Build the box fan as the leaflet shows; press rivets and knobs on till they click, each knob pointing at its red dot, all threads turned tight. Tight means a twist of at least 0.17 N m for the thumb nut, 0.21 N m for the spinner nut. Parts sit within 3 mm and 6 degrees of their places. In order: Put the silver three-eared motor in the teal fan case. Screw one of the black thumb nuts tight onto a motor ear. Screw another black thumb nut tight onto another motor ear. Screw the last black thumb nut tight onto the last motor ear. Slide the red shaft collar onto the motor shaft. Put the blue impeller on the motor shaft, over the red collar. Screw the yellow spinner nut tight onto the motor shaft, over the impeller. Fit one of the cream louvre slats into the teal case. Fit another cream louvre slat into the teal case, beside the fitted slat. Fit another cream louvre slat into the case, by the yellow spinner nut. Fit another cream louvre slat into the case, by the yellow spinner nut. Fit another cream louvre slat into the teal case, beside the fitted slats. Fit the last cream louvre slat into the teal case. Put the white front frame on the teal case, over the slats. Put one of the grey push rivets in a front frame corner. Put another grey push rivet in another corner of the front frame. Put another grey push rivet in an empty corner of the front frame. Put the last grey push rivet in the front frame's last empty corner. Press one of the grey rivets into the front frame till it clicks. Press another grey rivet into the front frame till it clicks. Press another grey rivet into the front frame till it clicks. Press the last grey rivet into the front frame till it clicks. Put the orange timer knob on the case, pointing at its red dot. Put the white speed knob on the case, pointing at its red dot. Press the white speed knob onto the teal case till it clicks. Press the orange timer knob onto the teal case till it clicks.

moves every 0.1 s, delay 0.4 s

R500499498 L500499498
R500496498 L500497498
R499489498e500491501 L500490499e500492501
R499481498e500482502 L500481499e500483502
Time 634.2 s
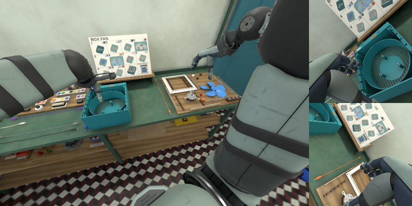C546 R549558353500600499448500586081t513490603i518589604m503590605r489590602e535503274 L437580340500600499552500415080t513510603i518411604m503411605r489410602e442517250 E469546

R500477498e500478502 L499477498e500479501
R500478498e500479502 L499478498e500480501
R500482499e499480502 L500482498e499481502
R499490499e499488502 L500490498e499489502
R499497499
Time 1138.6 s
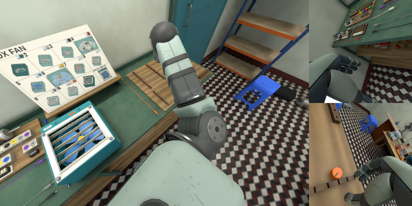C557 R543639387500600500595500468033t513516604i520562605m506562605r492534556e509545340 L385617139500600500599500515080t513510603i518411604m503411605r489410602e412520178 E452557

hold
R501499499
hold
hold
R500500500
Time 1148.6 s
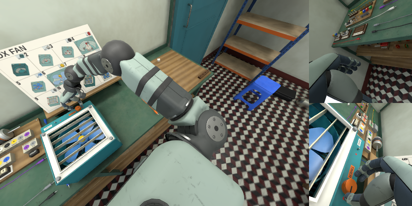C557 R397621324502600498409500459034t513516604i520563605m506563605r492535550e478543314 L385617139500600500599500515080t513510603i518411604m503411605r489410602e413520179 E452557

R553500517500509500500
R551502523500510500500
R549507526500510500500
R547513528500510499500
R545516529500510499500
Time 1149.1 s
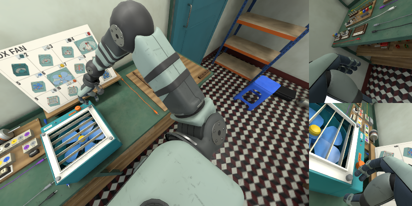C557 R421617329501600498404500473036t513515605i520563605m506564605r492534555e491525314 L385617139500600500599500516080t513510603i518411604m503411605r489410602e412520179 E452557

R545517529500509500500
R545518528500509500500
R545518528501510500500
R545518528501510500500
R545518529500510500500
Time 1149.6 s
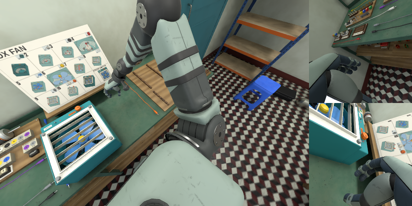C557 R447622343500600498400500491036t513515605i520563605m506564605r492534555e504521320 L385617139500600500599500515080t513510603i518411604m503411605r489410602e412520179 E452557

R545518528500509500500
R543517527500509500500
R535513522500508500500
R526510516501506500500
R514505508
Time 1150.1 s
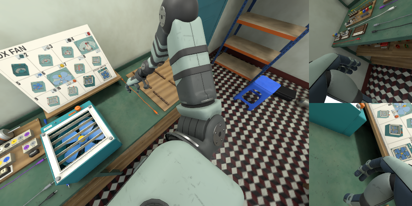C557 R471632359500600498400500510036t513515605i520563605m506564605r492534555e516526331 L385617139500600500599500515080t513510603i518411604m503411605r489410602e412520179 E452557

R505501502
hold
hold
hold
hold
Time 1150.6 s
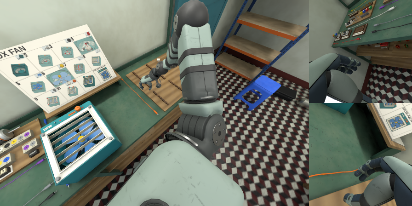C557 R487639369499600499402500522036t513515605i520563605m506564605r492534555e525532337 L385617139500600500599500515080t513510603i518411604m503411605r489410602e412520178 E452557

hold
R500500499
hold
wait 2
B499498502
B497491508
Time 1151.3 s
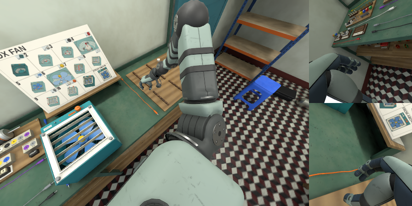C557 R487639369500600499402500522036t513515605i520563605m506564605r492534555e525532337 L385617139500600500599500515080t513510603i518411604m503411605r489410602e412520179 E452557

B493481517
B489471526
B486461533
B484453539
B482447545
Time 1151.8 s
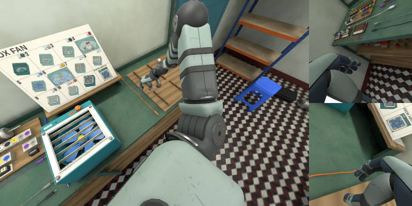C557 R487639369500600499402500522036t513515605i520563605m506564605r492534555e527532337 L385618139500600500599500515080t513510603i518411604m503411605r489410602e412520179 E452557

B480443550
B479440553
B479438555
R501499500 B479437555
B480438553
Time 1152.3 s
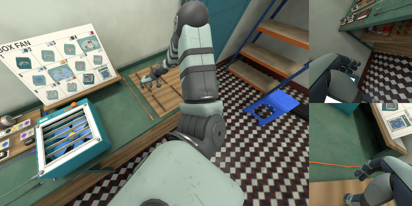C557 R487639369500600499402500522036t513515605i520563605m506564605r492534555e525532335 L385617139500600500599500516080t513510603i518411604m503411605r489410602e408519179 E452557

B481442550
B482448546
B484454540
B486462533
B489470526
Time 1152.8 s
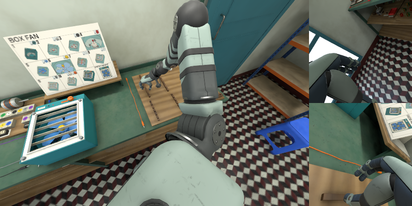C557 R486639369499600499402500522036t513515605i520563605m506564605r492534555e524532335 L384617139500600500599500515080t513510603i518411604m503411605r489410602e407520179 E452557

B493480518
B496490509
hold
hold
hold
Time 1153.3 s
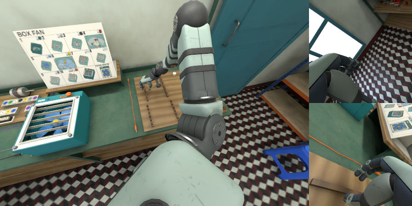C557 R486639369499600499402500522036t513515605i520563605m506564605r492534555e524532336 L384617139499600500599501516080t513510603i518411604m503411605r489410602e409520179 E452557

hold
hold
hold
hold
hold
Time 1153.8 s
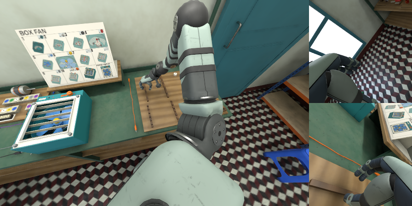C557 R487639369500600499402500522036t513515605i520563605m506564605r492534555e526531337 L385618139500600500599500515080t513510603i518411604m503411605r489410602e412520179 E452557

R512500509500502500500
R524500520500505500500
R533500528500507500500
R538500532501508500500
R540500534501508500500
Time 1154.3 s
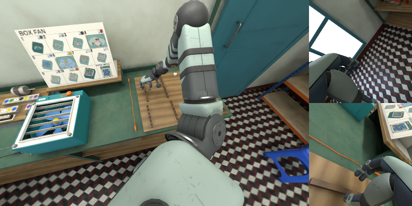C557 R487639369500600499402500522036t513515605i520563605m506564605r492534555e525531337 L385617139500600500599500516080t513510603i518411604m503411605r489410602e412520179 E452557

R539500534500508500500
R539501534500508500500
R539501533500508500500
R539500533501508500500
R539500533501509500500
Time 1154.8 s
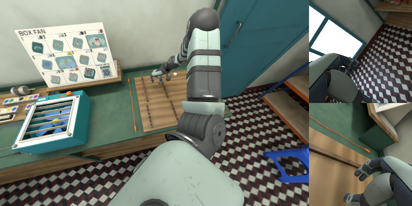C557 R506639386500600499406500535036t513515605i520563605m506564605r492534555e536536340 L385617139500600500599500515080t513510603i518411604m503411605r489410602e412520178 E452557

R539500533501509500500
R538500533501508500500
R537501533500508499500
R534502530500507499500
R523509520501505500500
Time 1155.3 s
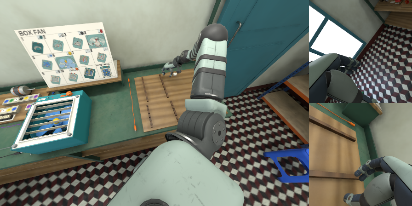C557 R527640404499600500413500550036t513515605i520563605m506564605r492534555e548546343 L385617139500600500599500515080t513510603i518411604m503411605r489410602e412520178 E452557

R512515509
R504511502501501500500
hold
hold
hold
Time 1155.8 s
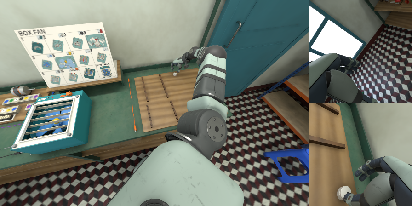C557 R543643419500600500420500559036t513515605i520563605m506564605r492534555e558564344 L385617139500600500599500515080t513510603i518411604m503411605r489410602e411520178 E452557

hold
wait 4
R501504501
R502510503
R502513502
R501513500
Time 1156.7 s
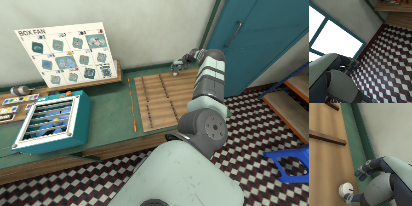C557 R543645419500600500420500560036t513515605i520563605m506564605r492534555e558568344 L385617139500600500599500516080t513510603i518411604m503411605r489410602e411520178 E452557

R500513499
R500511499
R500506499
hold
hold
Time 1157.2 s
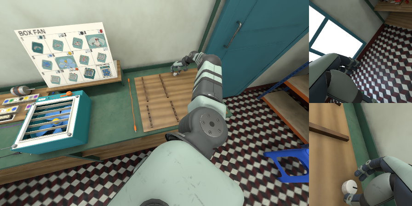C557 R544651421500600500420500560036t513515605i520563605m506564605r492534555e558574344 L385617139500600500599500516080t513510603i518411604m503411605r489410602e411520178 E452557

hold
R501499499t500504500i500497500m500497501
Rt500508500i500493500m500494501
R501499499t500511500i500490500m500491500
Rt500505500i500495500m500494500
Rt500499500i500495500m499499500
